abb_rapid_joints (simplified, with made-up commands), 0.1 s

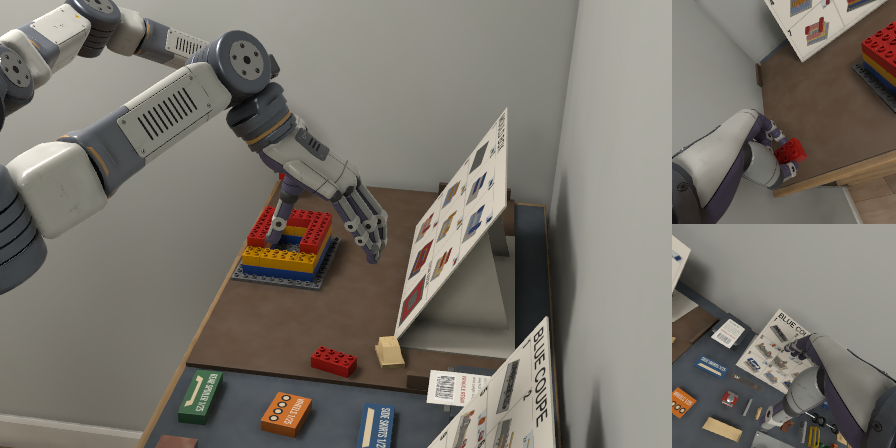R joints 106 26 -86 90 -109 85 -116, 621 -65 1224, 0 0 -100, 100 0 0, 96, tips 15 -12 123, 21 106 124, 4 106 125, -13 107 122, -28 104 102. L joints 32 93 -65 59 143 -35 -53, 397 763 938, 0 1 -100, -99 -14 0, 13, tips 17 -27 124, 16 -68 125, 6 -43 65, -10 -41 58, -21 -40 53. Torso joints 764. Base. Camera 788 -1029 1742, -14 88 -45, 99 17 2
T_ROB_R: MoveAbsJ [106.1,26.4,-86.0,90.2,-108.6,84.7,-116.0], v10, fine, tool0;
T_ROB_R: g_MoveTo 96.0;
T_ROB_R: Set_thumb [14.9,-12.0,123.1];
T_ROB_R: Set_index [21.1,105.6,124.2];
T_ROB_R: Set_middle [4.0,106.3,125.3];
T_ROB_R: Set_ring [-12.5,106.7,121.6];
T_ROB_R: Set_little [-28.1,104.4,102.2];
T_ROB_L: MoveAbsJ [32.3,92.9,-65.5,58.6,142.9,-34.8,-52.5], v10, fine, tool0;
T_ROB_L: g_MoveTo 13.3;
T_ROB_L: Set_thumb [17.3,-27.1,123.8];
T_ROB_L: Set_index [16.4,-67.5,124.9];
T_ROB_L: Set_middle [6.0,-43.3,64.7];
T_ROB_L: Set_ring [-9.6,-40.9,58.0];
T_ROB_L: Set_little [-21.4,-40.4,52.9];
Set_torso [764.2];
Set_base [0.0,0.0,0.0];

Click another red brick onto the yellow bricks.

T_ROB_L: MoveAbsJ [25.6,100.4,-62.4,75.3,129.6,-22.6,-26.7], v800, fine, tool0;
T_ROB_L: g_MoveTo 0.0;
T_ROB_L: Set_thumb [17.3,-43.1,118.8];
T_ROB_L: Set_index [17.4,-51.5,119.9];
T_ROB_L: Set_middle [6.0,-44.3,63.5];
T_ROB_L: Set_ring [-9.6,-41.2,57.5];
T_ROB_L: Set_little [-21.2,-40.9,51.6];
Set_base [0.0,0.1,0.0];
